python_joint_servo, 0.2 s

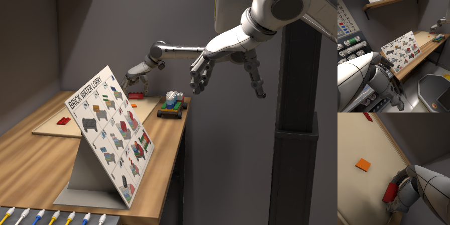R joints 1 33 -3 90 35 -50 -21, 567 -499 25, 7 -20 -98, 94 34 0, 57, tips 12 13 134, 26 87 136, 7 87 135, -11 44 64. L joints -56 20 83 136 117 -103 -27, 30 500 345, -7 -33 -94, -98 19 0, 104, tips 9 10 133, 25 -112 135, 6 -113 135, -11 -113 131. Torso joints 873. Base. Camera -87 1430 578, 24 -92 -30, -97 -26 2
right.servo_j([0.025, 0.585, -0.059, 1.566, 0.605, -0.873, -0.369])
right.gripper.move(0.057)
right.move_thumb(0.012, 0.013, 0.134)
right.move_index(0.026, 0.087, 0.136)
right.move_middle(0.007, 0.087, 0.135)
right.move_ring(-0.011, 0.044, 0.064)
left.servo_j([-0.985, 0.343, 1.454, 2.365, 2.047, -1.806, -0.470])
left.gripper.move(0.104)
left.move_thumb(0.009, 0.010, 0.133)
left.move_index(0.025, -0.112, 0.135)
left.move_middle(0.006, -0.113, 0.135)
left.move_ring(-0.011, -0.113, 0.131)
torso.move(0.873)
base.move(0.000, 0.000, 0.000)

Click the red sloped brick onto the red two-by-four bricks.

right.servo_j([0.022, 0.597, -0.044, 1.632, 0.621, -0.933, -0.378])
right.gripper.move(0.043)
right.move_thumb(0.015, 0.053, 0.124)
right.move_index(0.024, 0.065, 0.132)
right.move_middle(0.007, 0.067, 0.130)
right.move_ring(-0.011, 0.045, 0.062)
